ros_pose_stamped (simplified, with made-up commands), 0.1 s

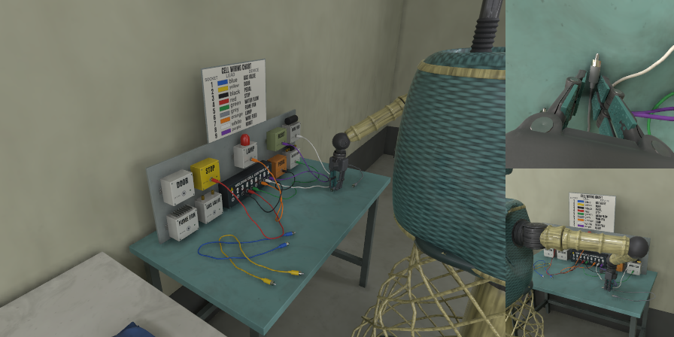R 576 -454 21, 1 10 -100, 100 -8 0, 21. Base. Camera -26 971 775, 58 -71 -40, -79 -61 -3
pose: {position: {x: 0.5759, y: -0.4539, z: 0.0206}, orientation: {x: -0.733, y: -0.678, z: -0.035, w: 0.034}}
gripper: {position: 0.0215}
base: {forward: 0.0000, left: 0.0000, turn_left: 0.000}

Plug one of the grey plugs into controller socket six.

pose: {position: {x: 0.5753, y: -0.4539, z: 0.0181}, orientation: {x: -0.733, y: -0.678, z: -0.035, w: 0.037}}
gripper: {position: 0.0000}
base: {forward: 0.0001, left: 0.0000, turn_left: 0.000}
